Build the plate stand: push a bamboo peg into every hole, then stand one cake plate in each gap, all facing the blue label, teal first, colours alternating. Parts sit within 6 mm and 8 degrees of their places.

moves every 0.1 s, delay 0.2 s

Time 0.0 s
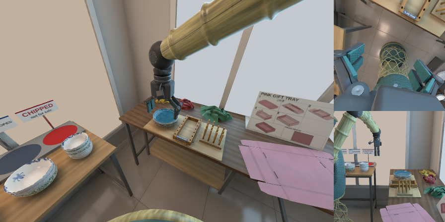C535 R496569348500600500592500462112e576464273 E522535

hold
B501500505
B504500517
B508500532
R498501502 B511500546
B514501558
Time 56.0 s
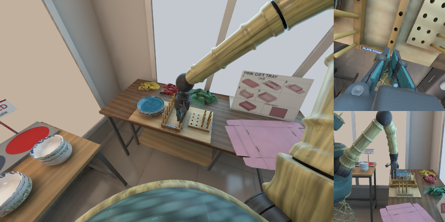C543 R521617365500600500594500465009e592475320 E489543

R501481500
R504465502e518492479
R520472509e529499481
R538489517e535508487
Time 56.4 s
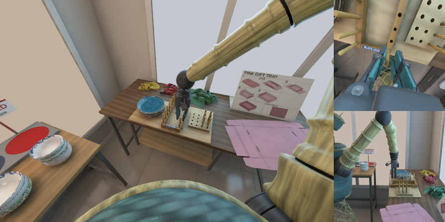C543 R522612365500600500594500465022e594474317 E489543

R547499522e538513491
R549501522e536515491
R549501521e533515491
R549503521e531515491
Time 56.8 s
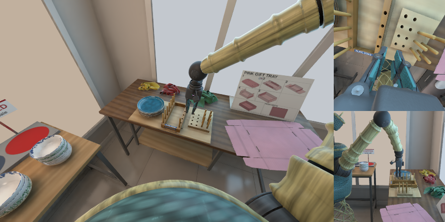C543 R538607373499600499594501465022e609476311 E489543

R550503522e529515492
R546503521e525514492
R529501512e514508495
R509500504e503502499
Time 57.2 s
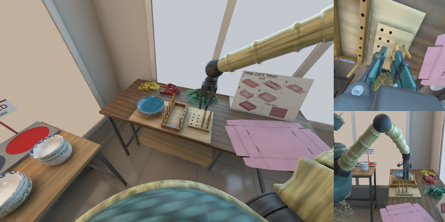C543 R559608382499600499594501465022e624484307 E489543

Re497498501
hold
R500502500
R500512500500500499500
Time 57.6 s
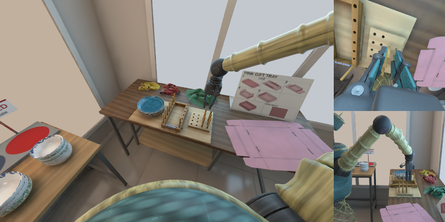C543 R564608384500600500594500465022e628486306 E489543

R499521500e496505511
R498523500e498507512
R499520499501500500500e498506510
R500511500
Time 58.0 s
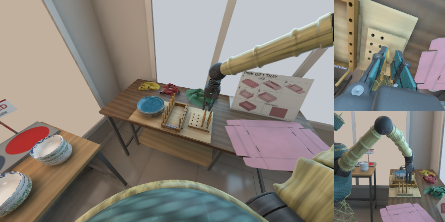C543 R564614384501600499594499465022e626487308 E489543

hold
hold
R499499499500500500478
hold
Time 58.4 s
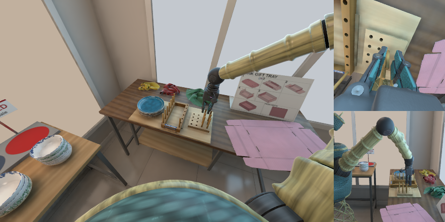C543 R564619384501600500594500465022e626489311 E489543

hold
hold
R500497500
R500483500
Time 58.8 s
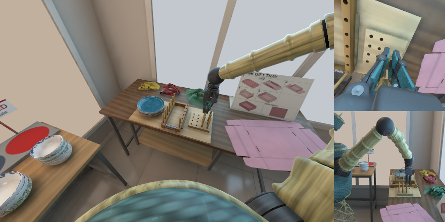C543 R564619384501600500594500465009e626488311 E489543

R498469500e504491485
R490466497e499489486
R480473494e491488493
R468485492e482488502
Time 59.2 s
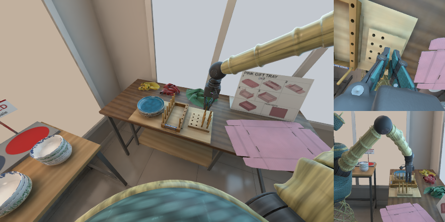C543 R563610384500600501594500465009e626487308 E489543

R459495490e474488510
R455500488e471488514
R455500488e471489513
R456502488e471491513
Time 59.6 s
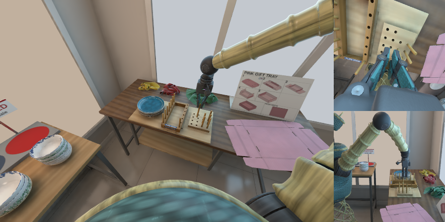C543 R549604380501600500594499465009e619480308 E489543

R458503489e471493513
R465506492e475495512
R473509493e479498511
R485506496
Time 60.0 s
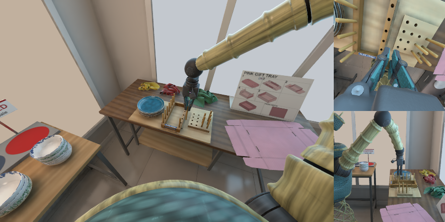C543 R530605375502600500594499465009e605476314 E489543

hold
R500500500
hold
hold
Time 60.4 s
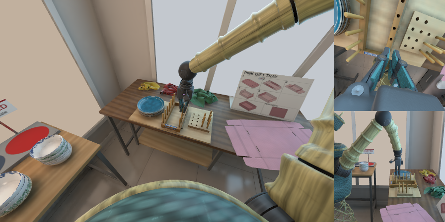C543 R525607374501600500594499465009e598475317 E489543

R499503500
R498507499
R498511499
R499513500
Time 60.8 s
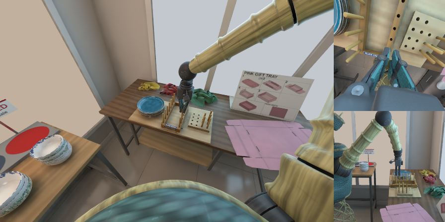C543 R525608374501600500594499465009e598475317 E489543

R500515500
R500517500e497506510
R500514500
R500508500
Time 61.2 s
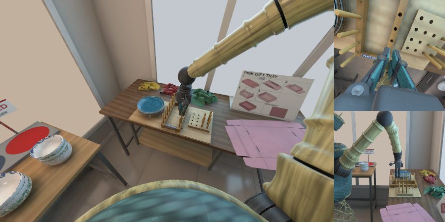C543 R524615374501600500594499465009e595476320 E489543

hold
hold
hold
R500501500500500500513
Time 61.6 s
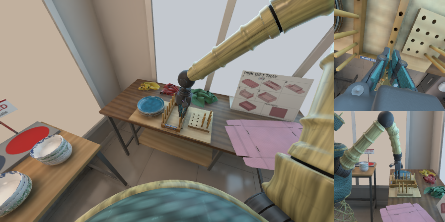C543 R524617374501600500594499465009e595478323 E489543

R500497500
R500483500
R502470500
R514472500e523496481
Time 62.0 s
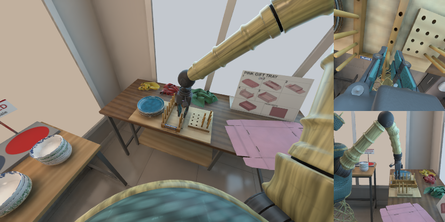C543 R524616374501600500594499465022e595478322 E489543

R528483501e531502482
R538495503e533506484
R543500503e533508485
R544502502e533509484
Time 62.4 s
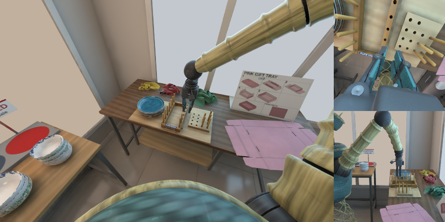C543 R533606375500600500594500465022e604476314 E489543

R544502503e531509483
R544503503e529510483
R541503503e527510484
R525501501
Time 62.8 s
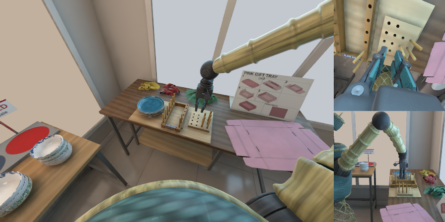C543 R552607376500600500594500465022e619480307 E489543

R507500500
hold
hold
R500511500
